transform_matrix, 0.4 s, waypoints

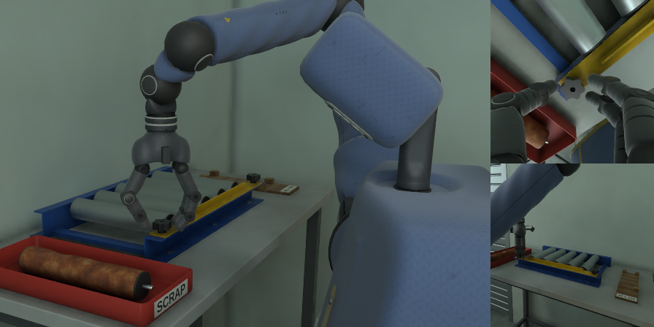R 485 -302 81, 0 0 -100, -84 -54 0, 44, tips 0 -34 176, 15 33 178, -15 33 178. Base. Camera 118 647 416, 20 -96 -21, -98 -22 3
matrix: 0.537 -0.843 -0.004 0.485 -0.843 -0.537 -0.002 -0.302 0.000 0.004 -1.000 0.081; gripper: 0.044; thumb: 0.000 -0.034 0.176; index: 0.015 0.033 0.178; middle: -0.015 0.033 0.178
base: 0.000 0.000 0.000

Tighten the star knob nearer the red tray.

matrix: 0.971 -0.239 -0.004 0.485 -0.239 -0.971 -0.003 -0.302 -0.003 0.004 -1.000 0.081; index: 0.015 0.032 0.178; middle: -0.015 0.032 0.178
